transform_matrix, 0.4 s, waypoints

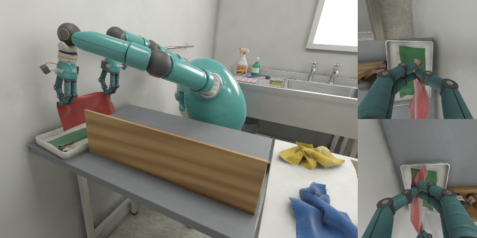R 541 194 170, 22 -2 -97, -67 73 -17, 0, tips 0 -6 142, 12 7 145, -12 9 145. L 683 331 172, 23 -1 -97, 65 -74 16, 0, tips 0 5 141, 12 -9 144, -12 -8 144. Base. Camera 463 1129 425, -24 -89 -38, -97 24 5
right matrix: -0.712 -0.667 0.222 0.541 -0.687 0.727 -0.020 0.194 -0.148 -0.167 -0.975 0.170; gripper: 0.000; thumb: 0.000 -0.006 0.142; index: 0.012 0.007 0.145; middle: -0.012 0.009 0.145
left matrix: 0.722 0.652 0.229 0.683 0.672 -0.741 -0.009 0.331 0.163 0.160 -0.973 0.172; gripper: 0.000; thumb: 0.000 0.005 0.141; index: 0.012 -0.009 0.144; middle: -0.012 -0.008 0.144
base: 0.000 0.000 0.000

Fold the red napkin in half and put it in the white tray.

right matrix: -0.711 -0.666 0.227 0.540 -0.685 0.728 -0.009 0.198 -0.160 -0.162 -0.974 0.170; thumb: 0.000 0.012 0.132; index: 0.012 -0.008 0.137; middle: -0.012 -0.007 0.137
left matrix: 0.722 0.653 0.229 0.682 0.672 -0.741 -0.009 0.333 0.164 0.160 -0.973 0.172; thumb: 0.000 -0.010 0.133; index: 0.012 0.006 0.138; middle: -0.012 0.006 0.138
